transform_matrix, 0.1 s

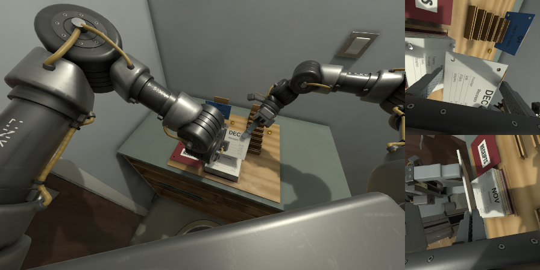R 425 -239 190, -34 69 -64, 61 -36 -71, 3. L 432 -149 169, 53 -47 -71, 62 -36 70, 110. Base. Camera 126 -14 610, 62 -11 -78, -18 -98 0
right matrix: 0.719 0.608 -0.335 0.425 0.625 -0.356 0.695 -0.239 0.303 -0.709 -0.637 0.190; gripper: 0.003
left matrix: 0.580 0.617 0.532 0.432 0.808 -0.356 -0.469 -0.149 -0.100 0.702 -0.705 0.169; gripper: 0.110
base: 0.000 0.000 0.000

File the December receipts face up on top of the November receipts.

right matrix: 0.719 0.609 -0.335 0.425 0.625 -0.355 0.696 -0.240 0.304 -0.709 -0.636 0.191; gripper: 0.000
left matrix: 0.581 0.616 0.532 0.432 0.808 -0.356 -0.470 -0.150 -0.100 0.703 -0.704 0.168
